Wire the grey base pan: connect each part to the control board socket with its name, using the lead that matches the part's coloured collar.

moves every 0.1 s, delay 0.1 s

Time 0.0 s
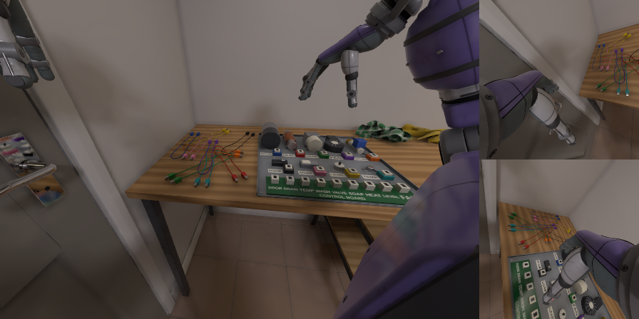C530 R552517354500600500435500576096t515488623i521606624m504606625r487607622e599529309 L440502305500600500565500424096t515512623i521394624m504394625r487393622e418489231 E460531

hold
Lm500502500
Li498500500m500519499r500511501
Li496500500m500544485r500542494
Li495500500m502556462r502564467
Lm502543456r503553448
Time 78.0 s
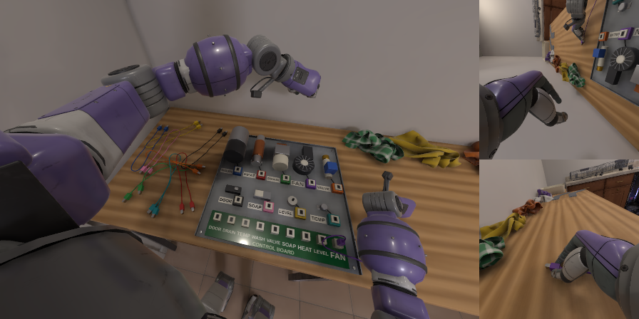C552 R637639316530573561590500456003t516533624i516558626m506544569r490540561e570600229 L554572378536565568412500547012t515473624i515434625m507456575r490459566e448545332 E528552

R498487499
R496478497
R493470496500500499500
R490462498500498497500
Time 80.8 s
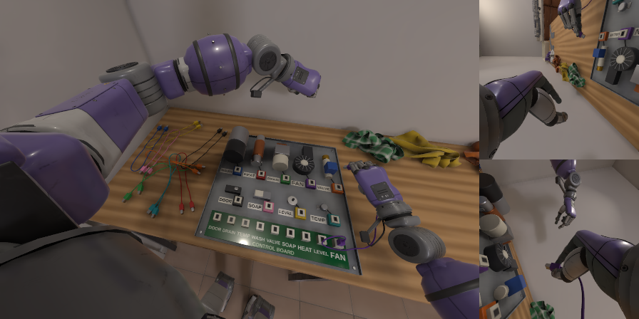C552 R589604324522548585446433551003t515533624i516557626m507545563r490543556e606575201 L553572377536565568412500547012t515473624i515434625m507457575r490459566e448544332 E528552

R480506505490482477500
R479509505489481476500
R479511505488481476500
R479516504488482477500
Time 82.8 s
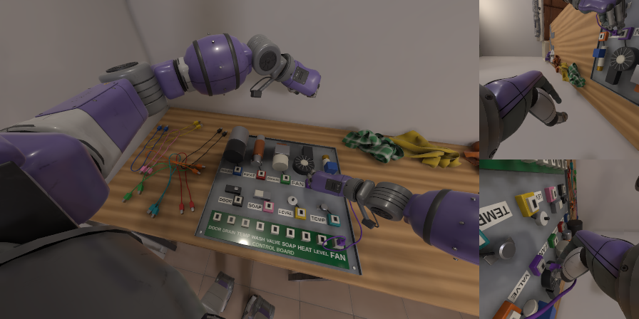C552 R570626328515568571402503518003t515532625i516557626m507544566r490542559e613546239 L553572377536565568412500547012t515473624i515434625m507456575r490459566e448544332 E528552

R501504499
R500503500
R499504500500501500500
R499504500
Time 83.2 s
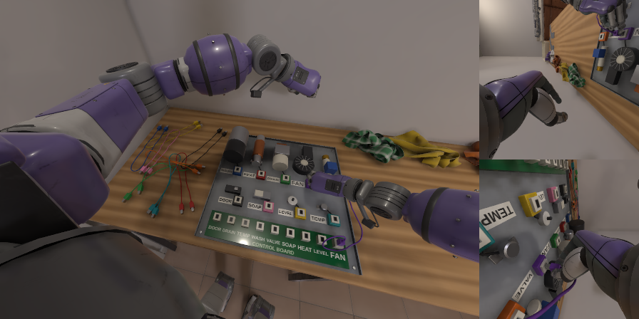C552 R570628328515569571402503518003t515533625i516557626m507544567r490542559e613545241 L553572377536565568412500547012t515473624i515434625m507457575r490459566e448544332 E528552

R500502500500501500500
Rt501508498i502491497
Rt501510497i502490496m500500499r500500499
Rt501511497i502489496m500500498
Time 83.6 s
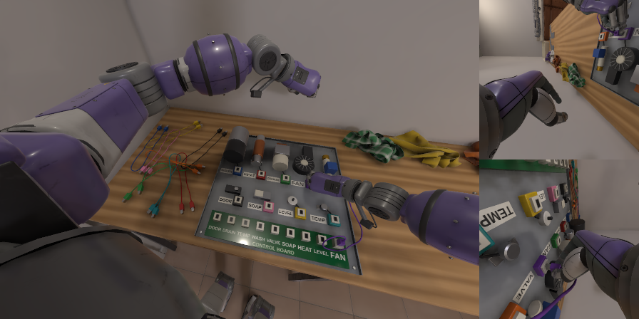C552 R570628328516569571402503519003t515533625i516557626m507544567r490542559e613547240 L553572377536565568412500547012t515473624i515434625m507457575r490459566e448544332 E528552

R500502500499501500500t502514496i502486495r500501498
R500503500500503500500t502517494i503482493m500500498r500501498
R501505500500504500500m500501498
R502506499500505500500t503517494
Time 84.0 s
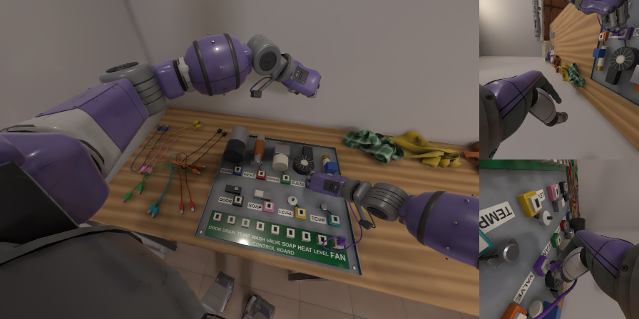C552 R570629328518569570402503522002t514534624i516557626m507544565r490543557e613548239 L553572377536565568412500547012t515473624i515434625m507456575r490459566e448544332 E528552

R502507499499504500500r500500499
R503508499499503500500
R504508500
hold
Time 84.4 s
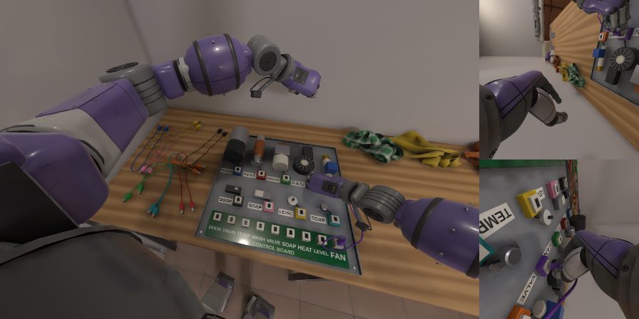C552 R570630328520569569404502526002t514534624i516558626m507545563r490543556e613554235 L553572377536565567412500547012t515473624i515434625m507457575r490459566e448544332 E528552

R503506499
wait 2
R503507499t505518494i503478491m500500499
R504509499t506523491i505474488
R504510499i502472487
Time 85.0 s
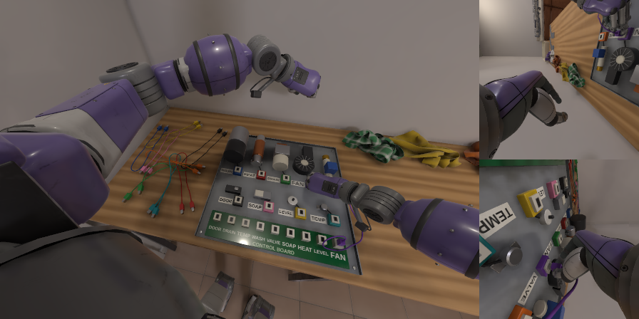C552 R570630328520569570404502526002t514535624i519558627m507545563r490543556e613555235 L553572377536565567412500547012t515473624i515434625m507456575r490459566e448544332 E528552

R505511498499500499500t507523491
Rt510523491i503473488
hold
hold
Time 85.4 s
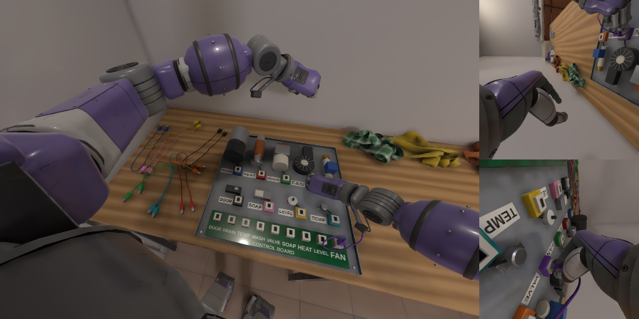C552 R570631328520569570403502526001t511535624i516558626m507545563r490543556e612555235 L554572377536564568412500547012t515473624i515434625m507457575r490459566e448544332 E528552

R501503501t511524490
R499499501t509518493i503479491
R499499501t503507498i501493498
Rt498500500i499501500
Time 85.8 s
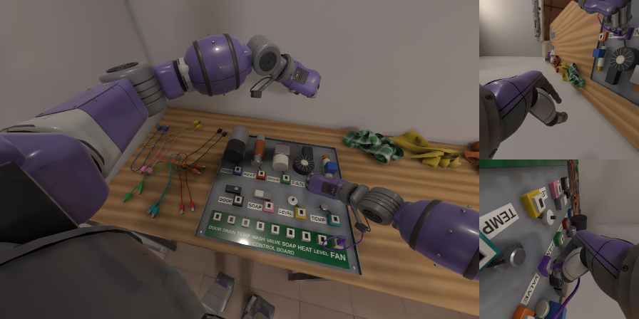C552 R570631328521569569404503526002t513535624i517558626m507545563r490543556e612555235 L553572377536565567412500547012t515473624i515434625m507456575r490459566e448544332 E528552

Rt498500500i499502500
Rt499499500i499502500
Rt500499500i500502500
Rt501495499i499507499m500500502r500499502
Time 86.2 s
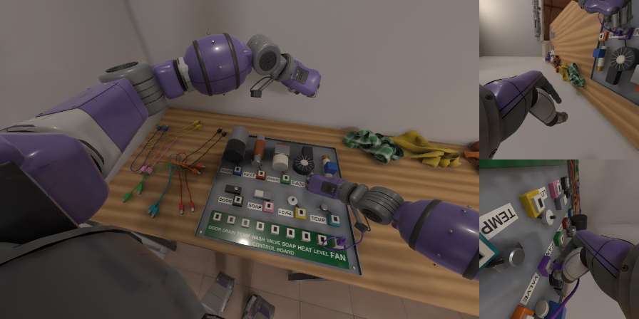C552 R570631328521569569404503526005t512533624i517560627m507545563r490543556e612555235 L553572377536564568412500547012t515473624i515434625m507456575r490459566e448544332 E528552

Rt502494500i498505499r500499505
Rt503496500m500499505r500499505
Rt502500501i499500500m500498508r500499506
R499499500500499500500m500499505r500499505
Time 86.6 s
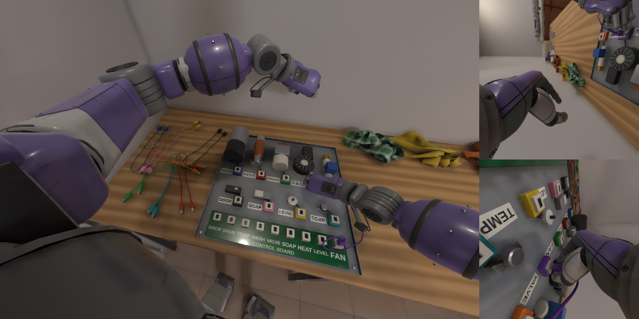C552 R570631328521569569404503526013t514527624i515566626m507545566r490541561e612555235 L553572377536564568412500547012t515473624i515434625m507456575r490459566e448544332 E528552

R500492501500495500500t501502500r500499504
R502484502500492500500m500500502
R504484502500494500500m500499503r500500501
R502491500r500500501
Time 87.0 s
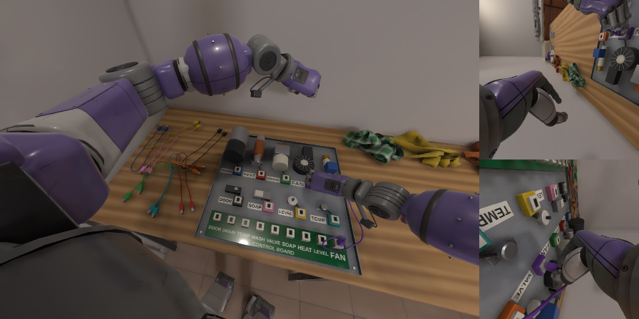C552 R570626329516569571402503519010t515530624i515565626m507543571r490540565e613547240 L553572377536564568412500547012t515473624i515434625m507456575r490459566e448544332 E528552

R501496499m499500502
Rm499501502
hold
Rt500502500i500496499
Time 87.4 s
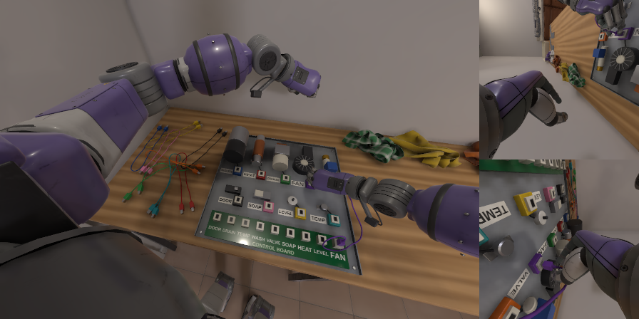C552 R570625329515569571402503518009t515530624i515565626m506543574r490540566e613542242 L553572377536565568412500547012t515473624i515434625m507456575r490459566e448544332 E528552

Rt500504500i501494499
Ri501494500
Rt500504500
Rt500504500i500496500
hold
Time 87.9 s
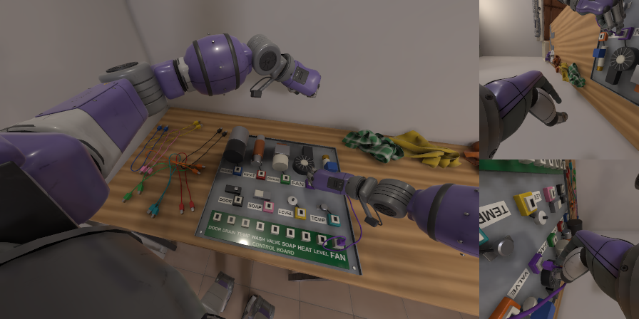C552 R570625329515569571402503518003t515534624i516559626m506544574r490540566e613542242 L553572377536565568412500547012t515473624i515434625m507456575r490459566e448544332 E528552

Rt500501499i500497499
Rt501509497i502490497m500500498r500500498
Rt500501500i500499500m501500500r500499500
Rt500510497i501491497m500500498r500500499
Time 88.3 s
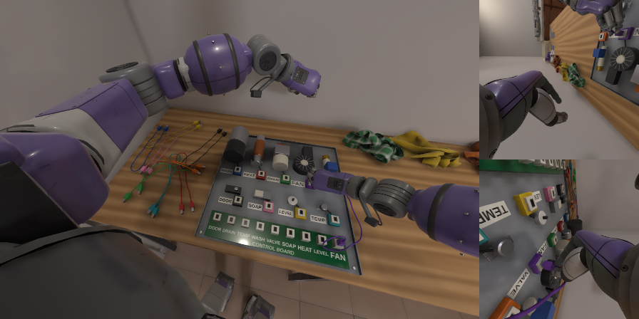C552 R570625329515569571402503518000t516537623i517555625m506544574r490540566e613542242 L553572377536565568412500547012t515473624i515434625m507456575r490459566e448544332 E528552

Rt502518493i503483492m500500497r500500497
Rt502522491i504479490
R500501500t501515494i502485493m500500497r500500497
R501504499t500510497i500491496m500500497r500500497
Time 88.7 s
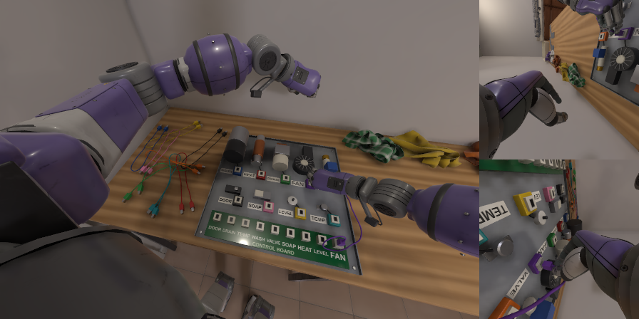C552 R570625329515569571402503518000t517539623i518554625m506544571r490540563e613542242 L553572377536565568412500547012t515473624i515434625m507456575r490459566e448544332 E528552

R502507499t500504499i501496499m500500497r500501498
R502510499
R503512498t501505498i501494498r500501500
R503512499t503507498i501491497
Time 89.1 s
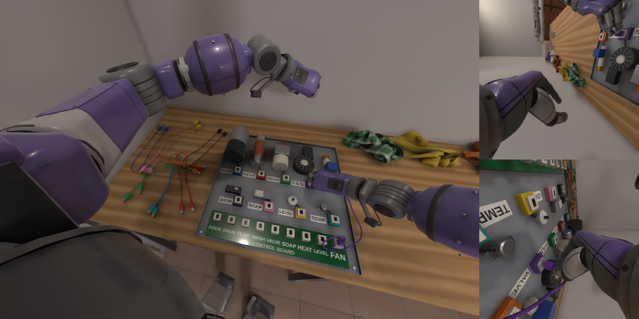C552 R571626329515569571402502518000t513539623i516555625m506544568r490541560e613542242 L553572377536564568412500547012t515473624i515434625m507456575r490459566e448544332 E528552

R504514498t503508498i502490497
Rt503510497i502489496r500500499
Rt503510497i502488496m500500499
Rt503511496i502486495m500500498r500501498
